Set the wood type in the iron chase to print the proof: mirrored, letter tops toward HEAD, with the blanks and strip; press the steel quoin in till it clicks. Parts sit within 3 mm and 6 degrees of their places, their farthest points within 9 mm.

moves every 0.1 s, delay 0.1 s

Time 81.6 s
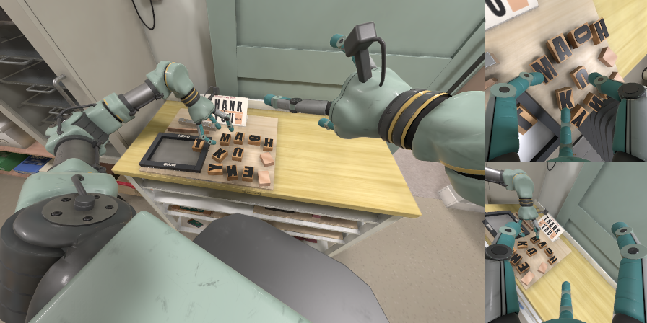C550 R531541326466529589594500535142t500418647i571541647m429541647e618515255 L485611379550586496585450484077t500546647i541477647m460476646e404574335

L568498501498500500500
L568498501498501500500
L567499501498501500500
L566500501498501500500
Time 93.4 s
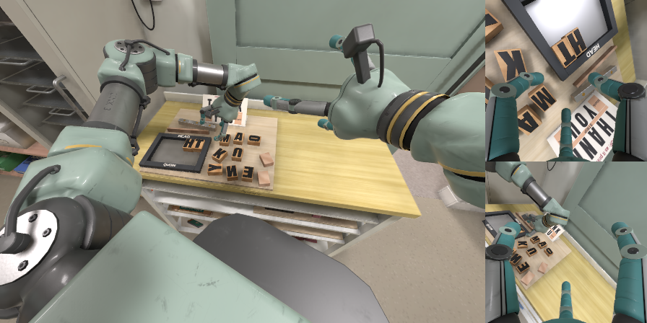C550 R531541326466529589594500535142t500418647i571541647m429541647e617515255 L477611387450586511416448515078t500546647i540476647m459476647e445542353

L555502509498503499500
L546504507
L532505505499501500500
hold
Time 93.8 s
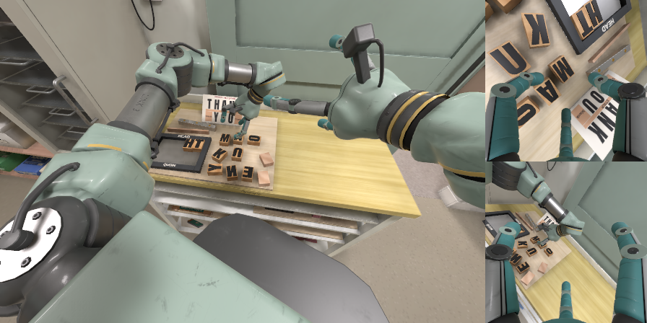C550 R531541326466529589594500535142t500418647i571541647m429541647e617515255 L494613390450586511416449518078t500546647i540476647m459476647e462544353

hold
L500499499
hold
hold
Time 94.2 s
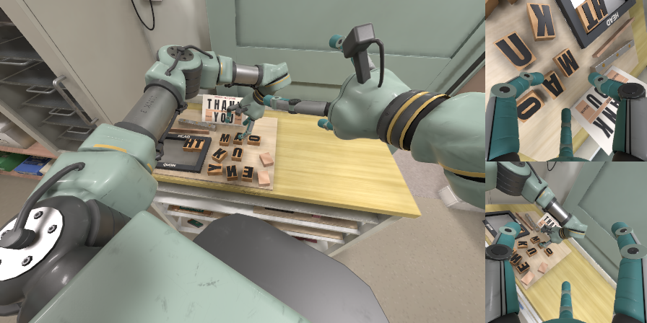C550 R531541326466529589594500535142t500418647i571541647m429541647e617515255 L496614390450586511416449518078t500546647i540476647m459476647e464545353

hold
L495510500500501500500t500498500i498501500m503501500
L491521501t500494499i493504499m507504499
L490529501t500498500i498501500m502501500
L493528500
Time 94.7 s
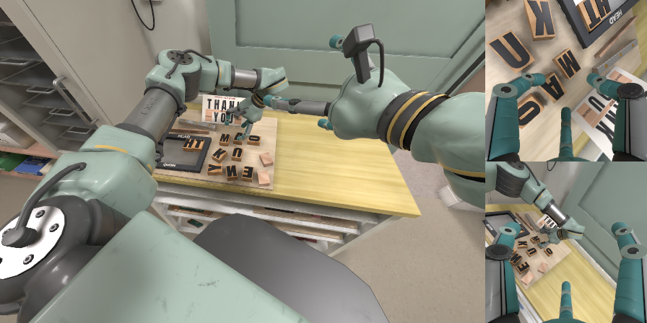C550 R531541326466529589594500535142t500418647i571541647m429541647e617515255 L494619391450586511416449519069t500543646i536479646m463479646e462549353

L497519499i502499500
hold
L500501499
hold
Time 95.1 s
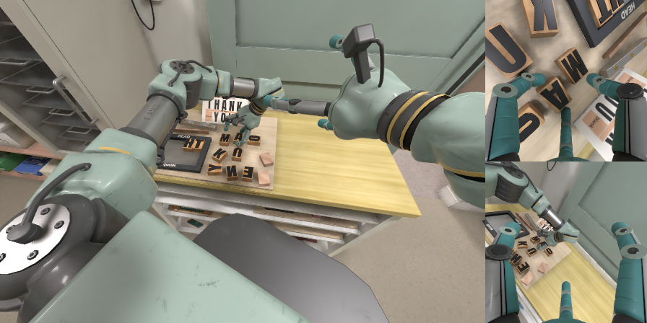C550 R531541326466529589594500535142t500418647i571541647m429541647e617515255 L493624391450586511416449519072t500544647i538478646m462478646e462552353

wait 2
Lt500496500i497502500m503502500
Lt500495500i496503500m504503500
Lt500495500
Lt500496500i496503500m504502500
Lt500493498i492505498m508505498
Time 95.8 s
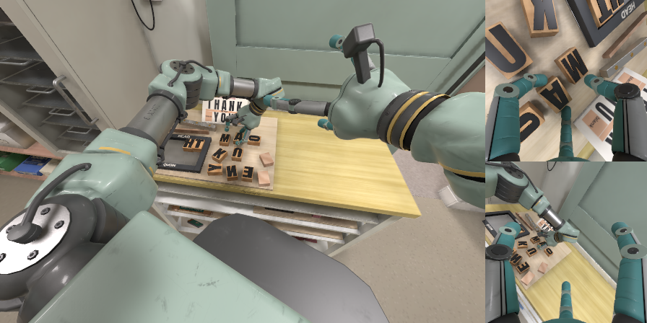C550 R531541326466529589594500535142t500418647i571541647m429541647e617515255 L493624391450586511416449519063t500539647i535480647m465480647e462552353

Lt500498500i498501500m503501500
L500496499t500494498i491504498m509504498
L500487499t500502501i498499501m501499501
L498476498m501499500
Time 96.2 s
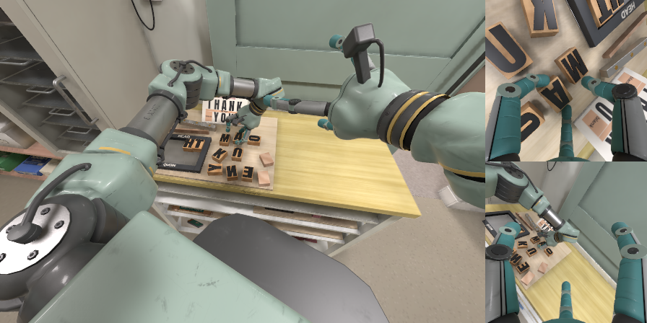C550 R531541326466529589594500535142t500418647i571541647m429541647e617515255 L493624391450586511416449519056t500533646i533483646m467483646e462552353

L491465497500499500500m502499500
L480460495
L464465494500498500500i497500499m503500500
L450475492500498500500
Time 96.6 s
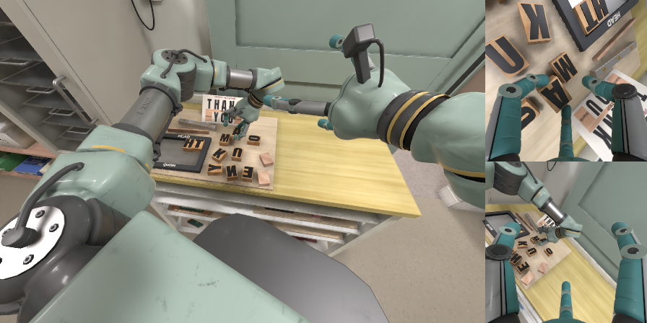C550 R531541326466529589594500535142t500418647i571541647m429541647e617515255 L489613390450586511416449518060t500536647i533481647m467481647e455543353

L440487490500498500500
L436494490500498500500i497500499m504501499
L435498489500498500500i496501499
L435499489500497500500
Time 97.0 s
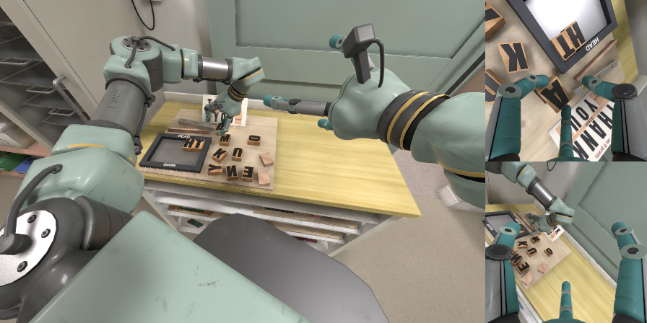C550 R531541326466529589594500535142t500418647i571541647m429541647e618515255 L470609388451586510415450516059t500537647i533481647m467481647e435540351

L436499489m504501499
L437499489500497500500m505501499
L439503490i495501499
L443508490500498501500
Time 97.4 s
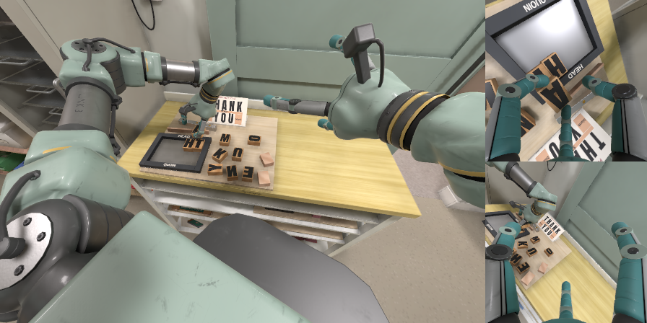C550 R531541326466529589594500535142t500418647i571541647m429541647e618515255 L448609385451586509415450514059t500537647i533481647m467481647e416541344

L455515492
L469519494500498501500
L484515496m506502499
Li494502499
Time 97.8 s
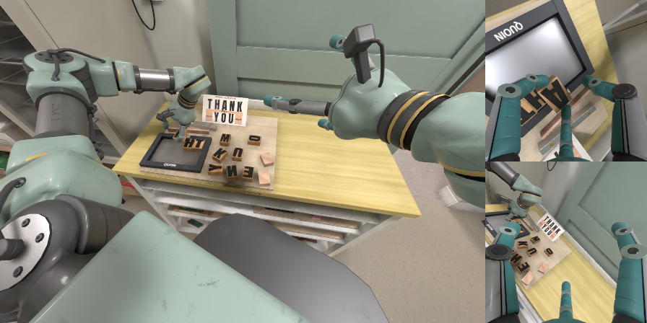C550 R531541326466529589594500535142t500418647i571541647m429541647e618515255 L434615383450586507415449512059t500537647i533481647m467481647e407544340

L499500499500500500500
hold
L500498498
L500499498m506501499
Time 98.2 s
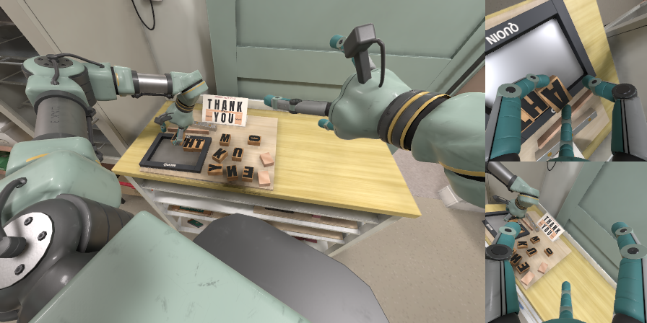C550 R531541326466529589594500535142t500418647i571541647m429541647e618515255 L432616383450586507415449512058t500537647i533482647m467482647e406545340

L500505498502500500500i493501499
L501512497504501501500
L501515496506501501500m507501499
L501514496507500500500
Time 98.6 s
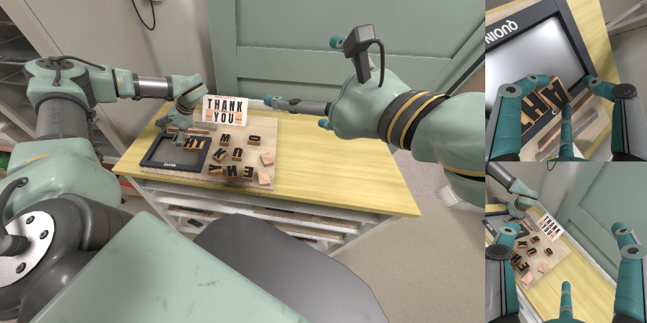C550 R531541326466529589594500535142t500418647i571541647m429541647e618515255 L433620382449585510415448511058t500537647i533482647m467482647e406547340

L502510497i493501499
L503506497504500499500
L504502497
Li492501499
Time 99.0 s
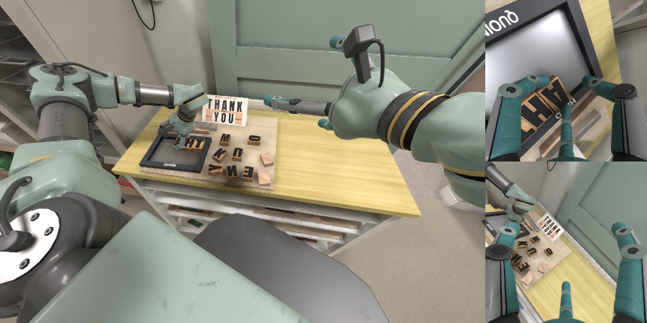C550 R531541326466529589594500535142t500418647i571541647m429541647e618515255 L433623382450585515415448508058t500537647i533482647m467482647e406549339

L502498498
Lm508501498
Li492501498
L501498499
Lm508500498
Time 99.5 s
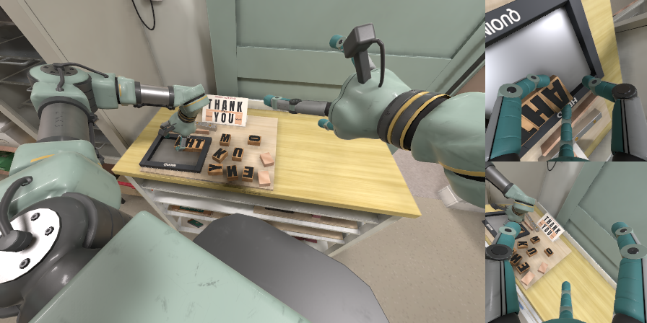C550 R531541326466529589594500535142t500418647i571541647m429541647e618515255 L434623381450585515415448508058t500537647i532482647m467482647e406549339

hold
Li492500498
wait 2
Li491500498m509500498
L502497499
hold
Lm509499499
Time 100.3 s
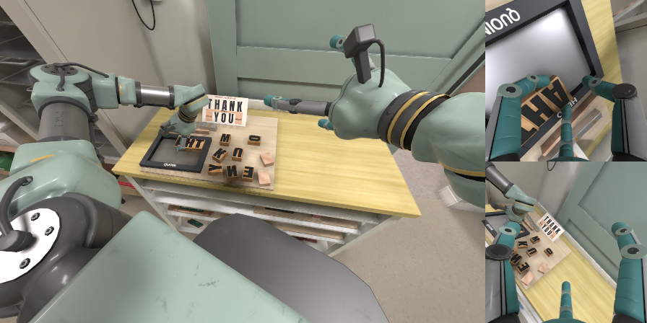C550 R531541326466529589594500535142t500418647i571541647m429541647e618515255 L434623382450585515415448508058t500537647i533482647m468482646e406548340

L501498499
Lt500508500i498495499m501494499
Lt500510500i501493499m498493499
Li502493499m496492499
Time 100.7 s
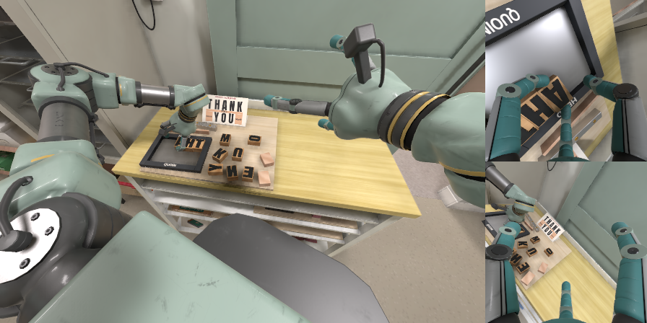C550 R531541326466529589594500535142t500418647i571541647m429541647e618515255 L434623382450585515415448508066t500543647i534479646m467478646e406548340

Li503495500m496495500
Li505498500m495497500
Li505501501
Li504502501m495498501
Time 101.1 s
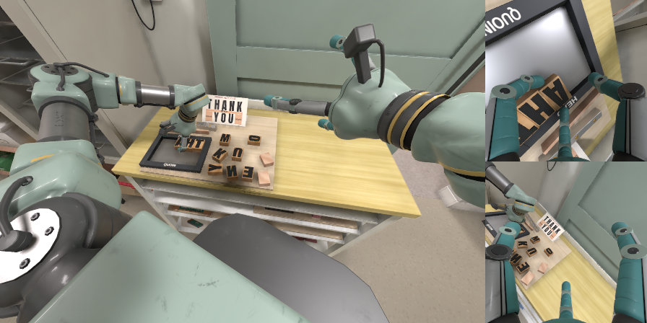C550 R531541326466529589594500535142t500418647i571541647m429541647e618515255 L434623382450585515415448508075t500546647i538475646m463475646e406548340

hold
Li501501500m496499501
Lm496500500
L500498499
L500497499m497500500
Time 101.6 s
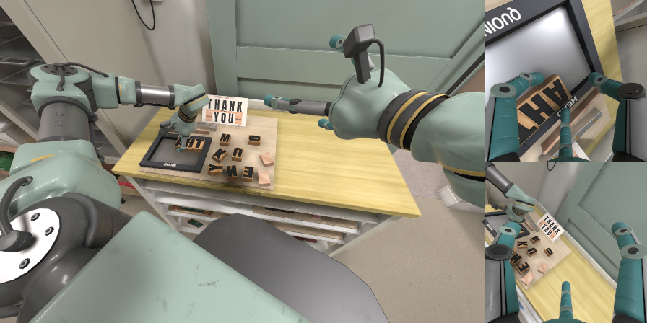C550 R531541326466529589594500535142t500418647i571541647m429541647e618515255 L434623382450585515415449508078t500546647i540477647m459475646e406548340

L500491498
L500484498m501501500
L506476495500499500500
L515471489499497500500m502501500
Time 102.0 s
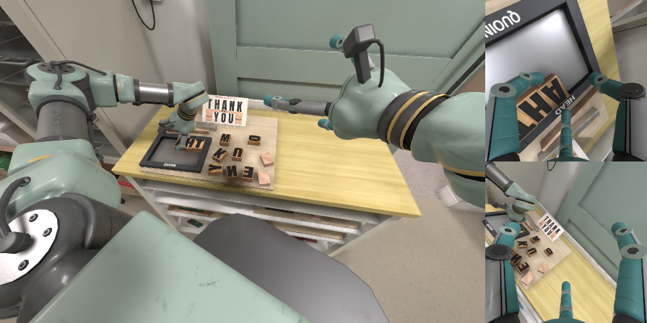C550 R531541326466529589594500535142t500418647i571541647m429541647e618515255 L434619381450585515415448508078t500546647i540477647m458476646e405547339

L529472481498495499500
L541478473498493499500
L550486467497492499500
L554493464497492499500
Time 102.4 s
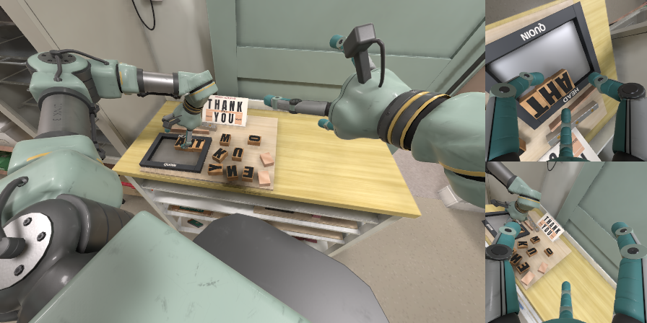C550 R531541326466529589594500535142t500418647i571541647m429541647e618515255 L446611374450586510414450503078t500546647i540477647m459476646e412543343

L555497463497492499500
L555499463498492498500
L555498463498492498500
L555499463498492498500
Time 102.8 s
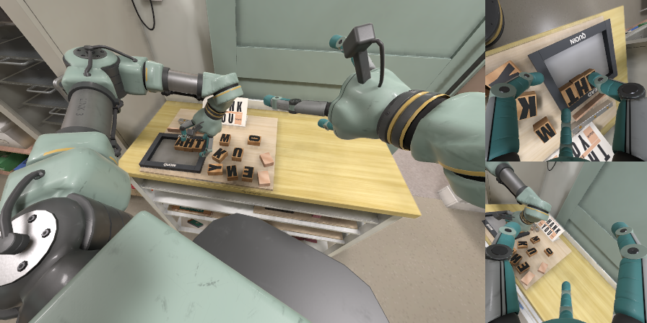C550 R531541326466529589594500535142t500418647i571541647m429541647e618515255 L464611362451587503413451497078t500546647i540477647m459476646e425544349

L554499463497493498500
L553500464497493498500
L548502468498493498500
L540505473498494498500
